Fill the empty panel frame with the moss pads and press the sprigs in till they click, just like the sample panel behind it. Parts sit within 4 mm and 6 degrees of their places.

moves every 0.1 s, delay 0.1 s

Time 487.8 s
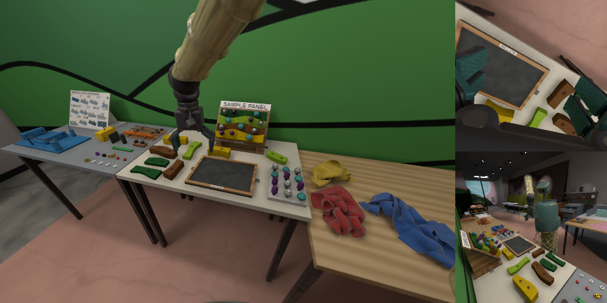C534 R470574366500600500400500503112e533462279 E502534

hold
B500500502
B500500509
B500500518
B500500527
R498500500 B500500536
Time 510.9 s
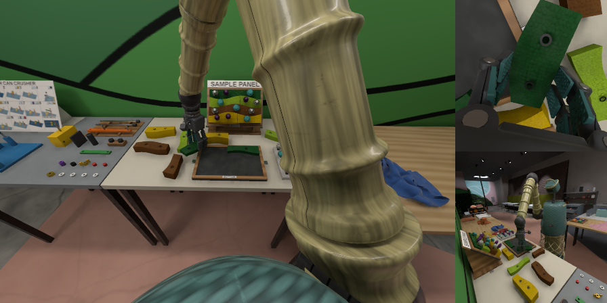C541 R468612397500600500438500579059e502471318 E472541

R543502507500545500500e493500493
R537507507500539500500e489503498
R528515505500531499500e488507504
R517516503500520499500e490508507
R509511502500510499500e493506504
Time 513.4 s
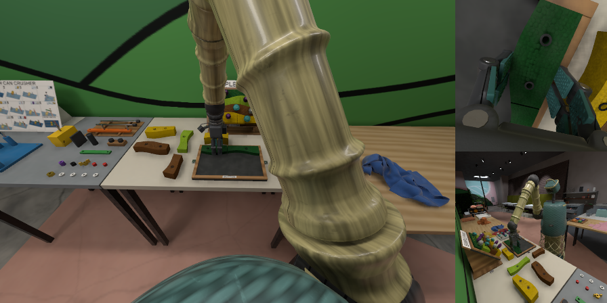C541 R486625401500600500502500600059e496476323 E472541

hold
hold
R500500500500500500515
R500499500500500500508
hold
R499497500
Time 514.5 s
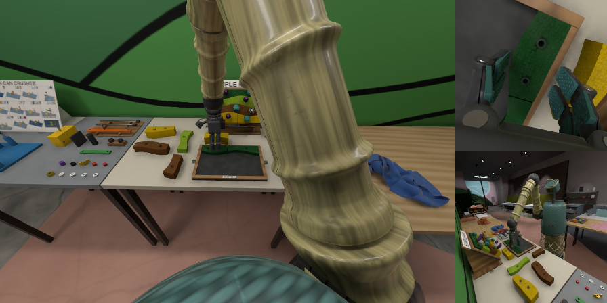C541 R482615403500600501489499599067e498473319 E472541

R462491517500465500500
R457499521500459500500
R454500522500456500500
R453499522500456500500
R454500521500456501500e508520531
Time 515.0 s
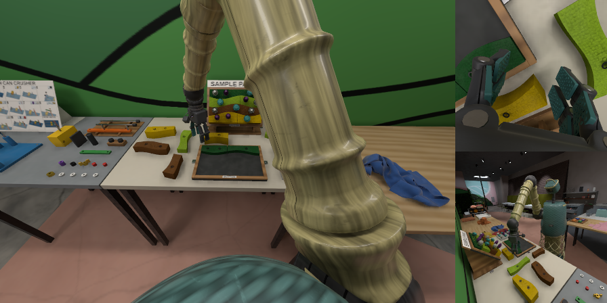C541 R459613414501600500423500564067e501479331 E472541

R455501521500457501500e508522532
R458501520500460501500
R465504516500468501500
R474508511501477501500
R486507506501486501500
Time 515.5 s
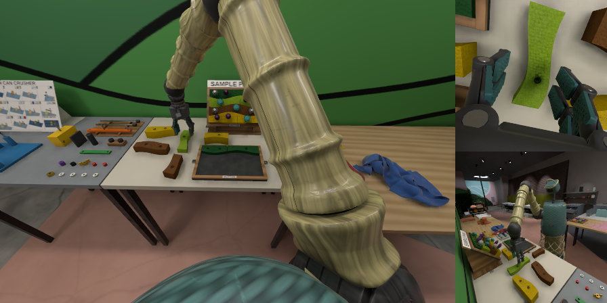C541 R439615424500600500400500502067e502491345 E472541

R494504502
R498502500500499500500
hold
hold
hold
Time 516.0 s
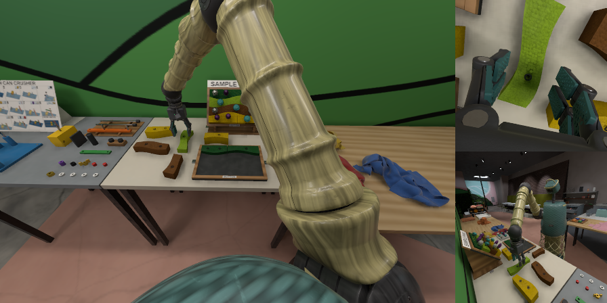C541 R437616425500600500400500497067e501493346 E472541

hold
hold
R500504499500500501492
R501509499
R501512499
R500513499
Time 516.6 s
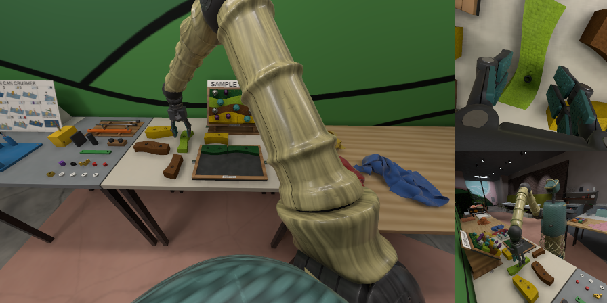C541 R437618425499600500400499497059e501494347 E472541

R499512499
R500510500
R500507500
R500504500
hold
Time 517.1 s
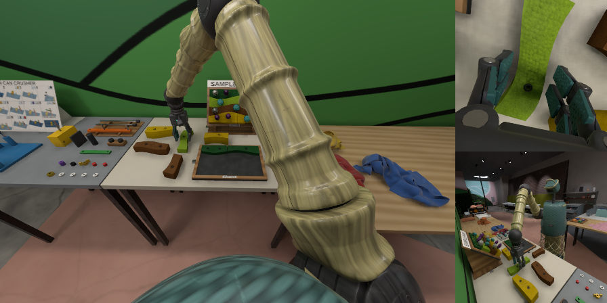C541 R437624424499600500400499497059e500496348 E472541

hold
hold
R500500499501500500476
hold
R500499500500500500500
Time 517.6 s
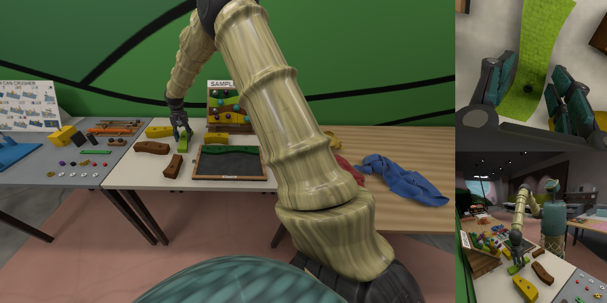C541 R438624424499600501400499497046e499496348 E472541

hold
R500496500
R500488498500499500500
R505479495500495500500
R514472490500488500500
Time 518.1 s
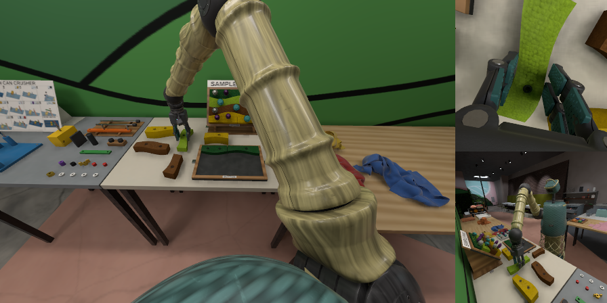C541 R439620424499600501400499494046e502493347 E472541

R525474482500478500500
R535484474500469500500e548477496
R541494470499462499500e556482500
R545499468499458499500
R545500467499456500500
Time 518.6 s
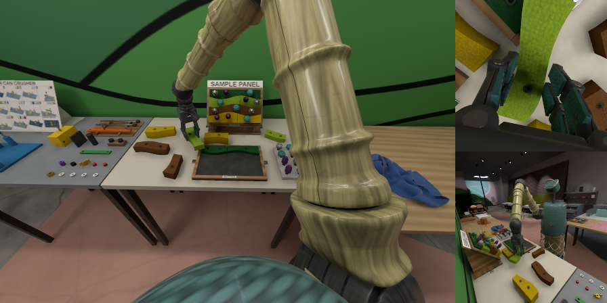C541 R457612410499600501421500438046e527482344 E472541

R545499466499455500500
R544499467500456499500
R544500468500458499500e561500498
R539502471499463499500e556504499
R531506477499472499500e542506500
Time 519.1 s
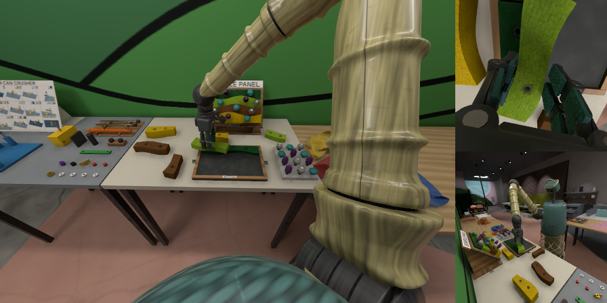C541 R481613392499600501489500401046e560480342 E472541

R520508485499482499500
R510507492500490499500
hold
R501500499
hold
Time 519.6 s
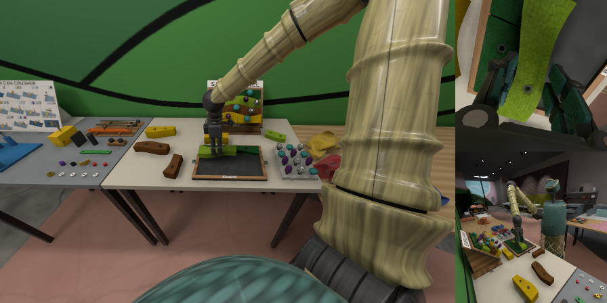C541 R487615388500600500507500400046e567481343 E472541

hold
hold
R499501500
R499503500500499500500
R499504500
R500505499499500501500
